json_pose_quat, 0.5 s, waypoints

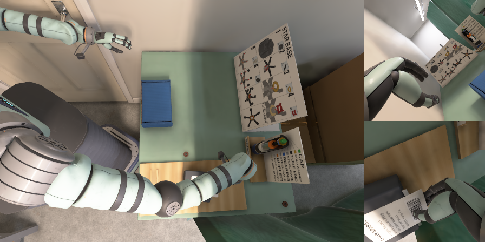R 199 -638 89, -74 31 -60, 33 -61 -72, 17, tips 13 25 105, 18 54 106, 4 55 105. L 458 -21 220, 34 -58 -74, -39 63 -67, 43, tips 12 -11 104, 18 -67 106, 4 -67 105. Base. Camera 130 -450 930, 26 9 -96, 53 -85 7
{"right": {"position": [0.199, -0.638, 0.089], "rotation": [0.307, -0.837, -0.317, 0.324], "gripper": 0.017, "thumb": [0.013, 0.025, 0.105], "index": [0.018, 0.054, 0.106], "middle": [0.004, 0.055, 0.105]}, "left": {"position": [0.458, -0.021, 0.220], "rotation": [0.094, -0.251, 0.899, -0.347], "gripper": 0.043, "thumb": [0.012, -0.011, 0.104], "index": [0.018, -0.067, 0.106], "middle": [0.004, -0.067, 0.105]}, "base": [0.000, 0.000, 0.000]}

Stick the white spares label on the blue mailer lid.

{"right": {"gripper": 0.001, "thumb": [0.013, 0.033, 0.105], "index": [0.018, 0.043, 0.106], "middle": [0.004, 0.047, 0.106]}, "left": {"thumb": [0.012, -0.011, 0.105], "index": [0.018, -0.067, 0.105]}}
